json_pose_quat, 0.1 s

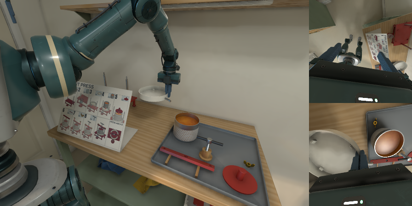R 48 -680 216, -1 0 -100, -85 -53 1, 2. L 411 -66 553, 0 0 -100, 0 -100 0, 110. Base. Camera -474 -198 522, 71 -53 -45, -59 -81 2
{"right": {"position": [0.048, -0.680, 0.216], "rotation": [0.002, 0.875, -0.484, -0.003], "gripper": 0.002}, "left": {"position": [0.411, -0.066, 0.553], "rotation": [0.000, -1.000, -0.001, -0.001], "gripper": 0.110}, "base": [0.000, 0.000, 0.000]}

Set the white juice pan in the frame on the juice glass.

{"right": {"position": [0.093, -0.656, 0.250], "rotation": [-0.004, 0.832, -0.555, -0.003], "gripper": 0.000}}
